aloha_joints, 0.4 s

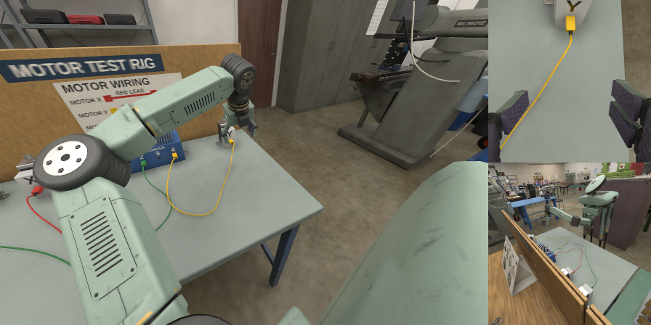R joints -10 111 72 94 86 91 -75, 671 -373 1034, 32 -22 -92, -23 -96 15, 92. Torso joints 598. Base. Camera 224 -53 1340, 62 -48 -62, -61 -79 0
[-0.176, 1.932, 1.262, 1.639, 1.506, 1.595, -1.314, 0.76, 0.598, 0.000, 0.000, 0.000]

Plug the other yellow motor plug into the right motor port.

[-0.236, 1.936, 1.194, 1.720, 1.463, 1.596, -1.361, 1.00, 0.598, 0.000, 0.000, 0.000]
